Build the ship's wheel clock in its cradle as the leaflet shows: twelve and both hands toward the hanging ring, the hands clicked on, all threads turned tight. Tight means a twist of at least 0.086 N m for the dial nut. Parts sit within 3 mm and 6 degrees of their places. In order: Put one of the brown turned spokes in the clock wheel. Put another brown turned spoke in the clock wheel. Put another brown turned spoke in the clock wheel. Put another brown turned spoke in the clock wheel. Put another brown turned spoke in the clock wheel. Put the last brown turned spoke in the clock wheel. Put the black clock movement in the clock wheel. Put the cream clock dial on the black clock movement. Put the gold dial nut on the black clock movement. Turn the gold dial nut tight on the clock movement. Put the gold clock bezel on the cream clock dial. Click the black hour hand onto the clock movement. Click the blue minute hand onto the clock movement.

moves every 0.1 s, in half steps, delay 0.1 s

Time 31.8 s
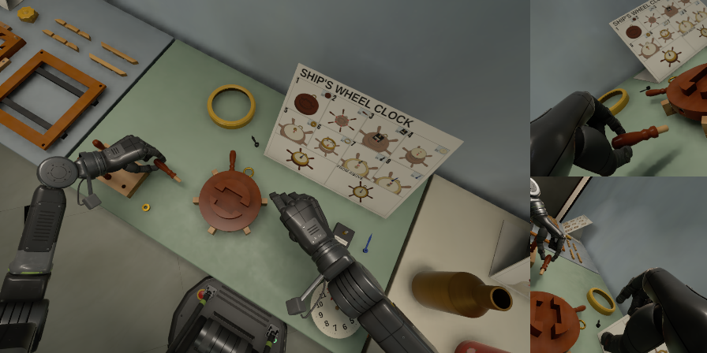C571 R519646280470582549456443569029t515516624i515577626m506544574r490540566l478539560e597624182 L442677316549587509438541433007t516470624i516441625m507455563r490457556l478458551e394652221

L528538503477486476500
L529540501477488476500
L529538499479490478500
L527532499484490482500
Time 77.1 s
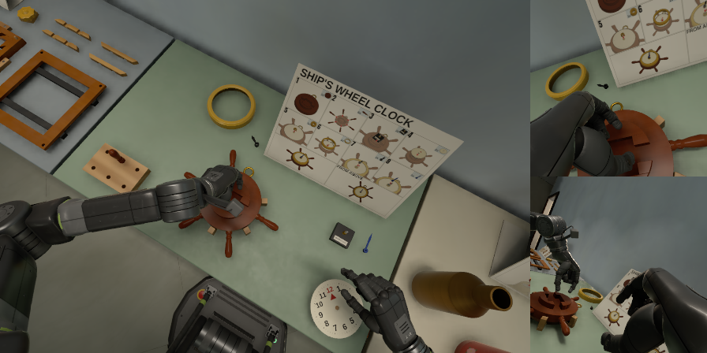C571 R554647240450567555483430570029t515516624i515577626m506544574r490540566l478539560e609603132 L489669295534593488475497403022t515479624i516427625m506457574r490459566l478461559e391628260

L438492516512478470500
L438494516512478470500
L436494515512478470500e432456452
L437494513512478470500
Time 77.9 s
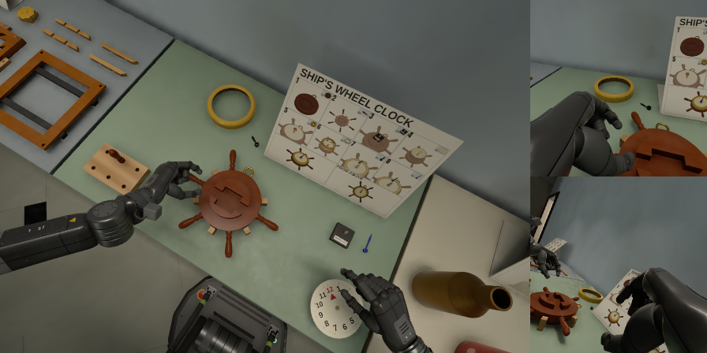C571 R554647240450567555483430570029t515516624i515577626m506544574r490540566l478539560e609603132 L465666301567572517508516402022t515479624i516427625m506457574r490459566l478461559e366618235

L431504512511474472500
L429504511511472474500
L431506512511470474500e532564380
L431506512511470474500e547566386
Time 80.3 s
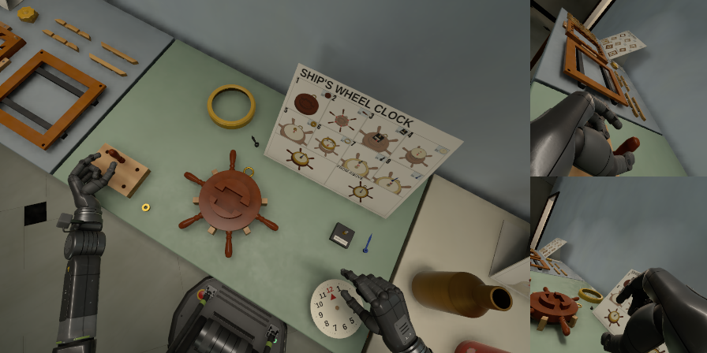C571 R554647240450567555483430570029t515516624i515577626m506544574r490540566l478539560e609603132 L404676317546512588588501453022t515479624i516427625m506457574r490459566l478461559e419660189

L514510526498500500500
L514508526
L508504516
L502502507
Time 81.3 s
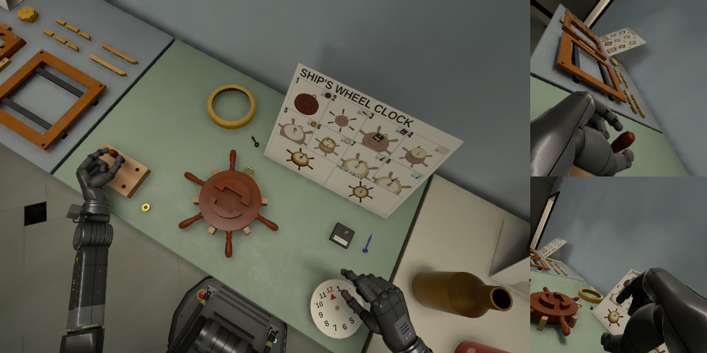C571 R554647240450567555483430570029t515516624i515577626m506544574r490540566l478539560e609603132 L406677321546513588588500453015t515474624i516432626m506457574r490459566l478461559e420661193

Li500505500
Lt500496500i500505500
Lt500496500i500506500
Li500506500
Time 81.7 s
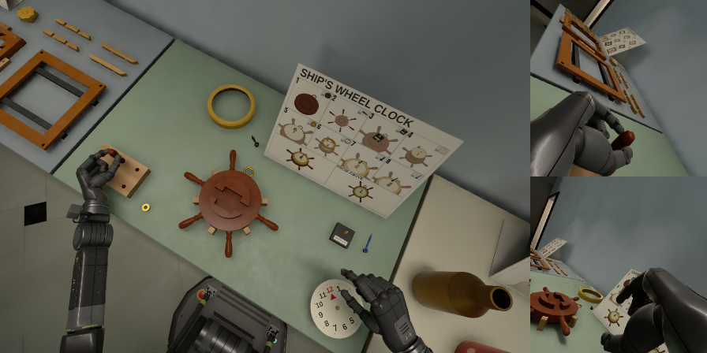C571 R554647240450567555483430570029t515516624i515577626m506544574r490540566l478539560e609603132 L406677321546513588588500453008t516470624i516437626m506457574r490459566l478461559e420661193

Lt500498499i500504499
Lt500493498i501507497m500500498r500500498l501500499
Lt501488497i502510496m500500497r500500497l501500497
L501496502m500500497
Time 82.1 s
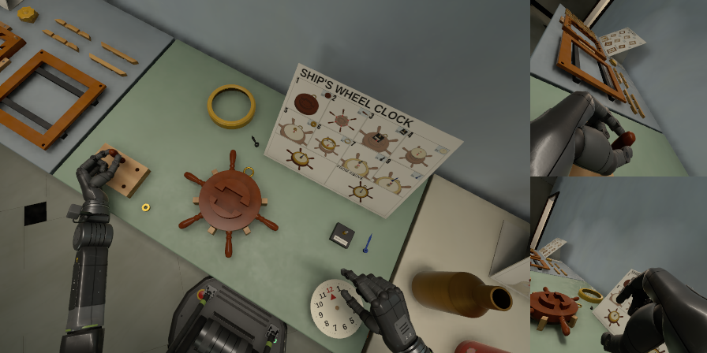C571 R554647240450567555483430570029t515516624i515577626m506544574r490540566l478539560e609603132 L406677321546513588588500453007t515470624i516440625m506457573r490459564l479461558e420661193

L500478502t501487497i502510497m500500497r500500497l501500497
L500460502m500500497r500500497
L500450502i501511497m500500497l500500498
L507450504500502502500t501489496m500500497r500500497l500500498
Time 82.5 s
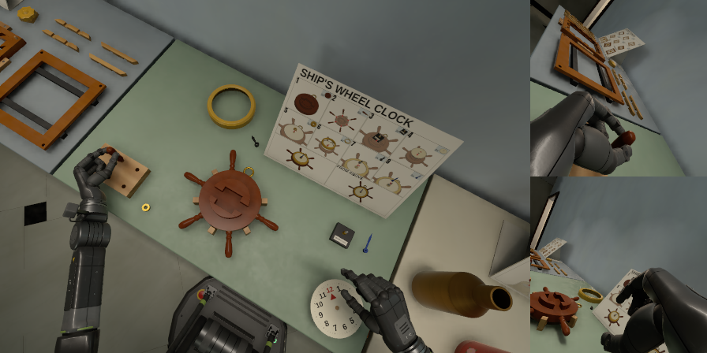C571 R554647240450567555483430570029t515516624i515577626m506544574r490540566l478539560e609603132 L406670321546513588589500453006t515468624i516439626m506456569r490460561l479461555e415660191

L539464516495506513500e459488508
L575474529489510526500t501489497i502512496m500500497r500499497l500499498e460492527
L592480537488512532500e465496543
L598484537487514534500m500500497r500499498l500499498e466496555
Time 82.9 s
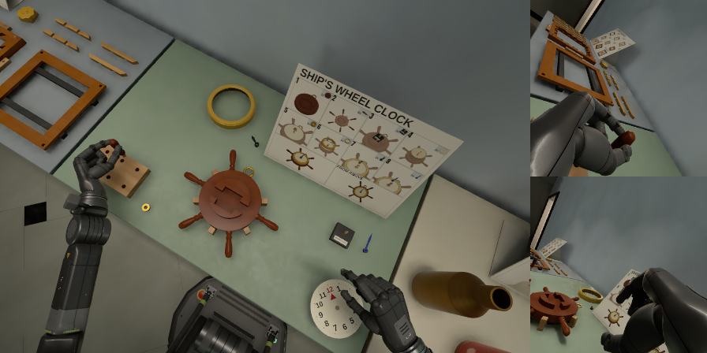C571 R554647240450567555483430570029t515516624i515577626m506544574r490540566l478539560e609603132 L419665326548525584585510448006t515469624i516440626m507456566r490459558l479460553e407658196

L597484534487514534500e468494564
L595484532485514533500e476494572
L598488530484512533500m500499498r500499499l500499499e487494579
L600488529484512533500
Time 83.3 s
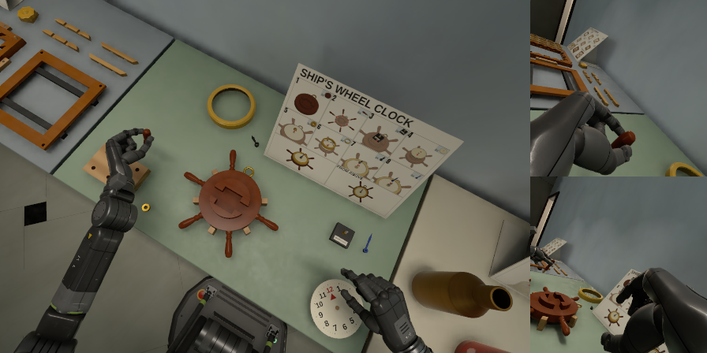C571 R554647240450567555483430570029t515516624i515577626m506544574r490540566l478539560e609603132 L440662332547546576575524439006t515469624i516440626m507456563r490458557l478459551e403657211

L599490527482514533500
L598494522482512531500
L598496520480512530500e541498582
L601498517480512530500e552496581
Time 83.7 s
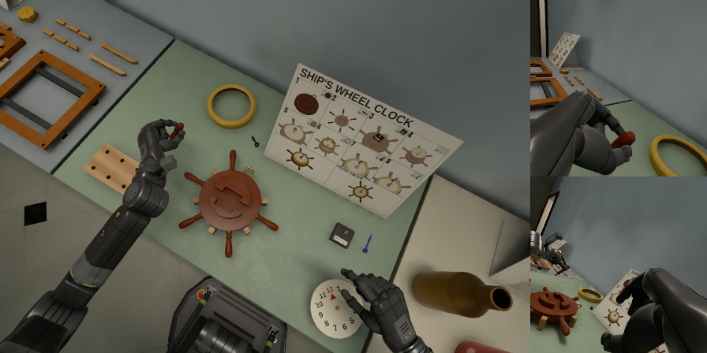C571 R554647240450567555483430570029t515516624i515577626m506544574r490540566l478539560e609603132 L458662336541563566564531430006t515469624i516440626m507455562r490458556l478458551e409657228

L600500512478510532500e566494576
L601502509476510529500e580492569
L598506504477508527500e586490561
L597510499475508527500e592486554
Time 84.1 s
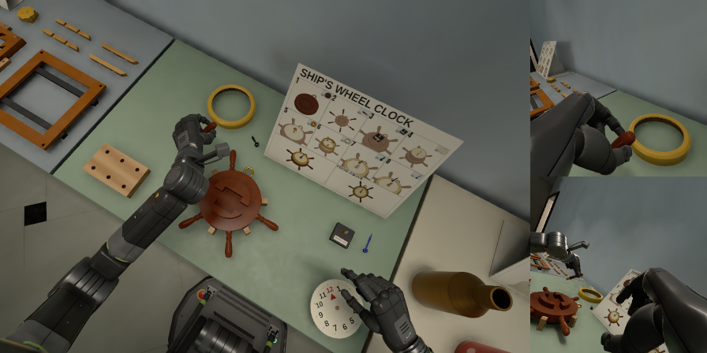C571 R554648240450567555483430570029t515516624i515577626m506544574r490540566l478539560e609603132 L481664338528582550551532420006t515469624i516440626m507455562r490458556l478458551e424656243

L598514494473506526500e598482547
L596518489471504526500e599474543
L593526482469502523500e584462550
L589530475470500521500e575452554
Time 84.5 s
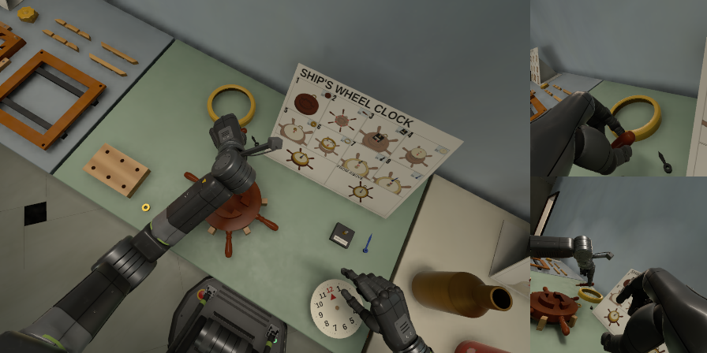C571 R554648240450567555483430570029t515516624i515577626m506544574r490540566l478539560e609603132 L502669335512595530543523412006t515469624i516440626m507455562r490458556l478458551e445650253

L580534468468496519500e582456537
L576538461467494517500e596460513
L573546454467494517500
L566548448468492515500e591456498
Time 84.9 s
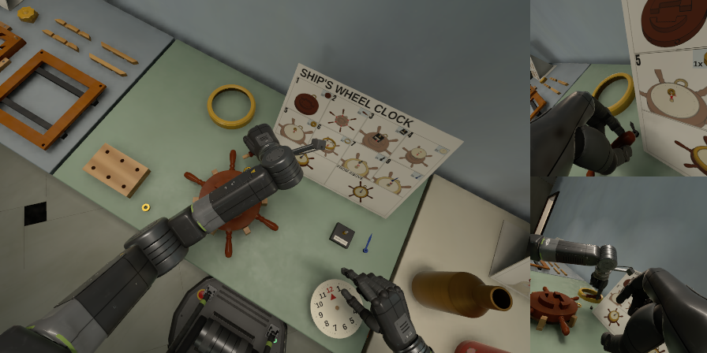C571 R554648240450567555483430570029t515516624i515577626m506544574r490540566l478539560e609603132 L518678327498600507544508411006t515469624i516440626m507455562r490458556l478458551e464641258

L553548445470490511500e573456504
L537542451475490508500e552458507
L510526467484492504500e521480505
L490510483e493502504
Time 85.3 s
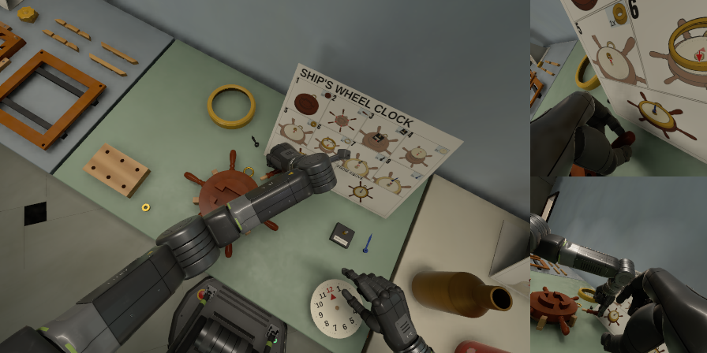C571 R554648240450567555483430570029t515516624i515577626m506544574r490540566l478539560e609603132 L527686317491599490549496413006t515469624i516440626m507455562r490458556l478458551e475633258

hold
L492498498
hold
hold
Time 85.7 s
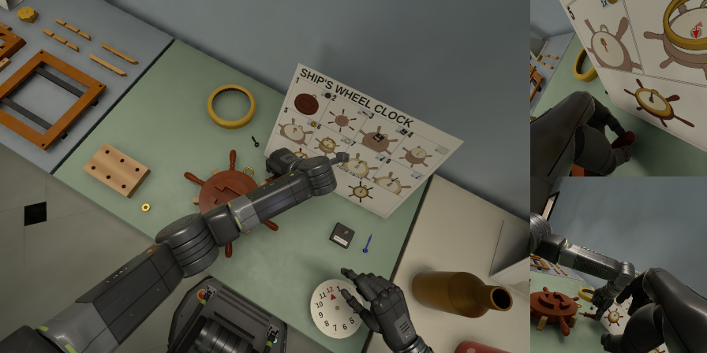C571 R554647240450567555483430570029t515516624i515577626m506544574r490540566l478539560e609603132 L525687315491599489550495414006t515469624i516440626m507455562r490458556l478458551e473634259

L494496499
L490494500e490500508
L490496500
L494496500500500502500
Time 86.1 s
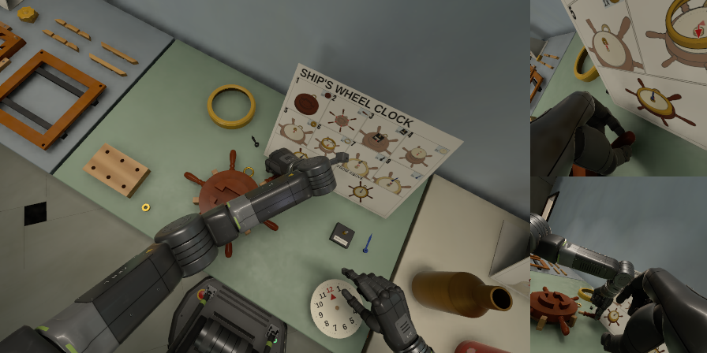C571 R554648240450567555483430570029t515516624i515577626m506544574r490540566l478539560e609603132 L524687315491599489550495414006t515469624i516440626m507455562r490458556l478458551e471635260

hold
hold
L497498497
L495498497500500498500e490500506
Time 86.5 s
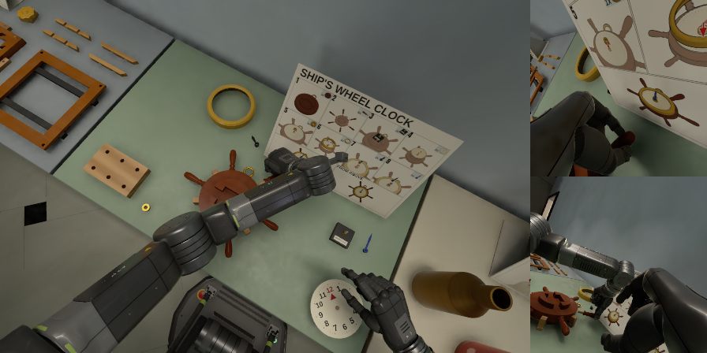C571 R554648240450567555483430570029t515516624i515577626m506544574r490540566l478539560e609603132 L524686315490599489550495414006t515469624i516440626m507455562r490458556l478458551e472634260

L493498496e487500509
L491496496e487502509
L487498493
L485498492
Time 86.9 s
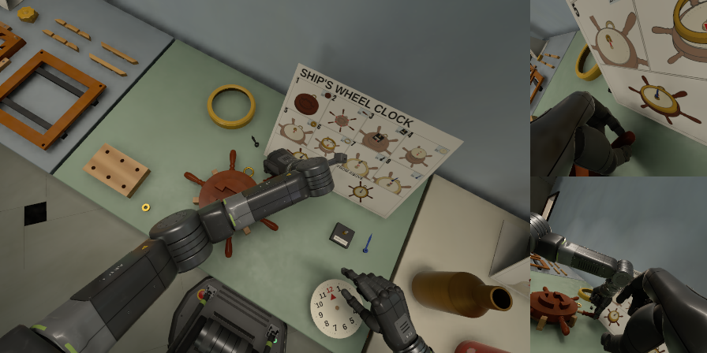C571 R554648240450567555483430570029t515516624i515577626m506544574r490540566l478539560e609603132 L523686314491599489550495414006t515469624i516440626m507455562r490458556l478458551e469635261

L489498493
hold
hold
hold
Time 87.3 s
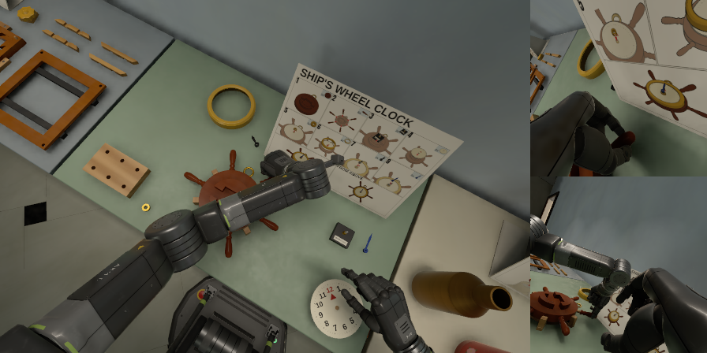C571 R554648240450567555483430570029t515516624i515577626m506544574r490540566l478539560e609603132 L521686313491599489550495414006t515469624i516440626m507455562r490458556l478458551e467636261

L493498496
L485498492
L482498491
L483498492t501491497i501508497
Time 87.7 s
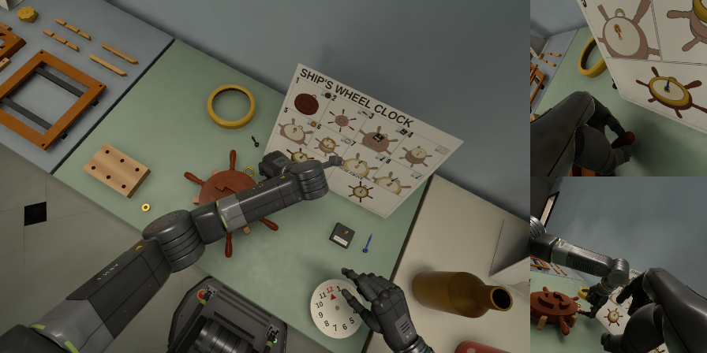C571 R554648240450567555483430570029t515516624i515577626m506544574r490540566l478539560e609603132 L519686312491599489550495414006t515469624i516440626m507455562r490458556l478458551e465638261

Lt500497499i500503499
L494498499t500501500i500499500
Lt500501500i500499500
Lt500502500i500498500
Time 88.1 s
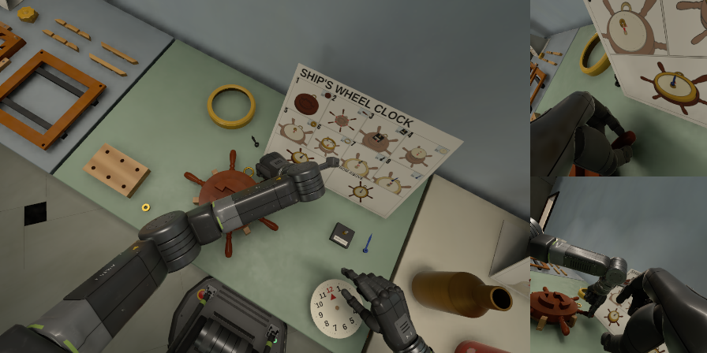C571 R554648240450567555483430570029t515516624i515577626m506544574r490540566l478539560e609603132 L518686312491599489550495414008t515470624i516439626m507455562r490458556l478458551e463638261

Lt500503500i500498500
Lt500505500i500494500m500500502r500501502l500501501
Lt500503500m500503504r500503503
Lm500500505r500501506l501502505
Lm500500506r500501504l501501504
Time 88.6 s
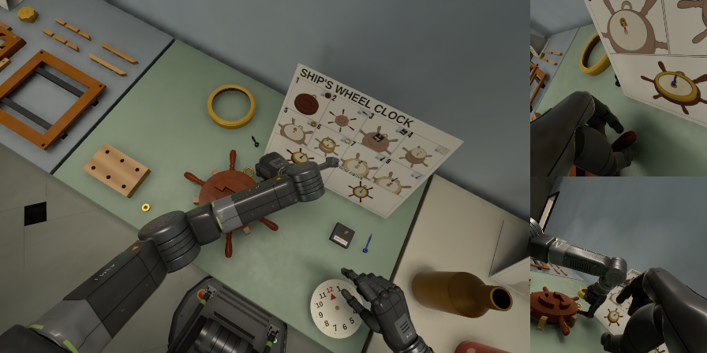C571 R554648240450567555483430570029t515516624i515577626m506544574r490540566l478539560e609603132 L518686312491599489550495414015t515475624i516433625m507457565r490460558l478459552e463638261

Lm500500506r500500503
Lm500500502r500500502l501501503
Lm500500502r500500502
Lm499500502r500500502l500501503
